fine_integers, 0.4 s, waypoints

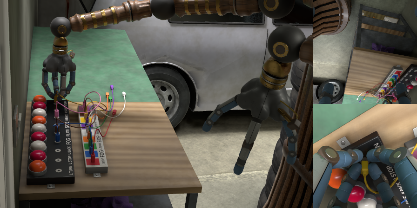R 837 -501 61, 3 5 -100, -26 96 4, 18, tips 0 -18 179, 18 0 179, 0 19 180, -19 0 179. L 394 367 322, 5 -20 -98, 53 83 -15, 195, tips 0 110 179, 110 0 179, 0 -110 179, -110 0 179. Base. Camera 892 1336 885, -23 -88 -42, -97 21 10
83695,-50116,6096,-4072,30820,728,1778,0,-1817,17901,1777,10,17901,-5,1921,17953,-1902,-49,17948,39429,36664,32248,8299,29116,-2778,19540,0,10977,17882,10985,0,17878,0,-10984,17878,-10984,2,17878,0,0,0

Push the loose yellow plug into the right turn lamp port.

83889,-49998,6006,-4074,30826,701,252,0,-1864,17914,1738,-8,17925,-1000,115,16854,-99,1049,16846,39446,36670,32239,8298,29115,-2779,19540,0,10978,17881,10986,0,17878,0,-10986,17877,-10985,2,17878,20,-4,0
